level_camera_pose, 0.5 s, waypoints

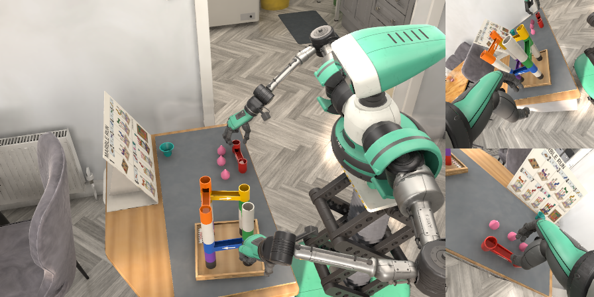R 18 1103 1347, 0 100 0, -98 0 -20, 38, tips 15 20 124, 23 73 125, 6 74 125, -10 41 66, -21 39 59. L 63 1007 707, -1 100 0, 51 0 -86, 46, tips 15 -16 124, 24 -77 125, 7 -77 125, -10 -40 66, -22 -39 60. Base. Camera 1942, -2 64 76, 100 4 0
R505776587500600500402500480038t500500500i500500500m500500500r500500500l500500500 L516752427499600500551500414046t500500500i500500500m500500500r500500500l500500500 B500500500

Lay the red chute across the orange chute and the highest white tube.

R505780588500600500402500481038m500499499 L516752427500600499551500414047i500501500
